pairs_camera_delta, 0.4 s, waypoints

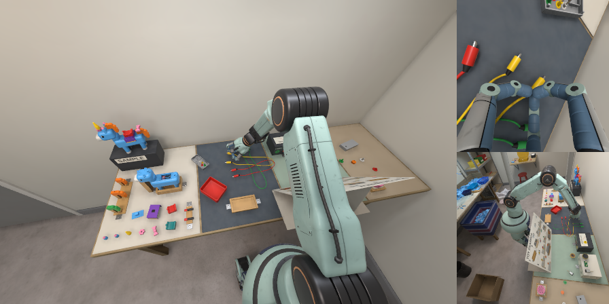R 21 9 907, -49 42 76, -16 -90 40, 3, tips 0 -10 132, 7 4 129, -7 7 133. Base. Camera 748, 0 -62 -78

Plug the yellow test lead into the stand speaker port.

position x=+47 y=-6 z=-26 rotation rx=-2.7 ry=+3.6 rz=+6.8 grip=-3 thumb thumb_x=+0 thumb_y=+4 thumb_z=-2 index index_x=+0 index_y=+0 index_z=+1 middle middle_x=+5 middle_y=-6 middle_z=-4 | base forward=+0 left=+0 turn_left=+0.0
